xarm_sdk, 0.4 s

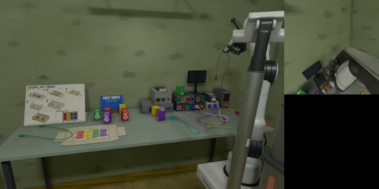R 596 -204 1344, 61 34 -72, 49 -87 0, 0, tips 23 57 154, 27 73 157, 9 64 88, -14 61 79, -31 59 72. Base. Camera -563 670 1391, 94 -21 -27, -21 -98 1
arm.set_servo_cartesian([596.4, -204.4, 1344.1, 179.6, -43.9, 29.7])
arm.set_gripper_position(0)
arm.move_thumb(23.5, 57.5, 154.0)
arm.move_index(27.0, 73.1, 156.6)
arm.move_middle(9.2, 63.7, 88.4)
arm.move_ring(-14.4, 61.2, 79.0)
arm.move_little(-31.2, 59.4, 71.8)
base.move(0.0, 0.0, 0.0)

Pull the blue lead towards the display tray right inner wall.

arm.set_servo_cartesian([590.3, -157.3, 1345.6, 179.6, -43.6, 32.4])
arm.move_thumb(25.0, 63.0, 151.7)
arm.move_index(28.1, 67.0, 153.2)
arm.move_middle(9.2, 63.8, 88.4)
arm.move_ring(-14.9, 60.7, 79.4)
arm.move_little(-30.8, 59.2, 72.0)
base.move(0.1, 0.1, 0.0)
